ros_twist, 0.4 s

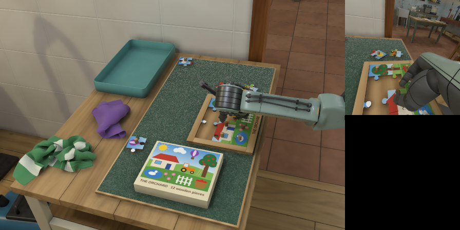R 494 164 888, 42 -1 -91, 5 -100 3, 12, tips 20 34 149, 21 76 150, 8 54 79, -13 50 71. Camera -191 860 1674, 64 -44 -62, -60 -80 -6

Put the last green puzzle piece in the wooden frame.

twist: {linear: {x: 0.087, y: -0.183, z: 0.037}, angular: {x: 0.03, y: 0.04, z: -0.51}}
gripper: {position: 0.016}
thumb: {thumb_x: 0.000, thumb_y: 0.000, thumb_z: 0.000}
index: {index_x: 0.000, index_y: 0.003, index_z: 0.000}
middle: {middle_x: 0.000, middle_y: -0.003, middle_z: 0.014}
ring: {ring_x: 0.000, ring_y: -0.002, ring_z: 0.012}
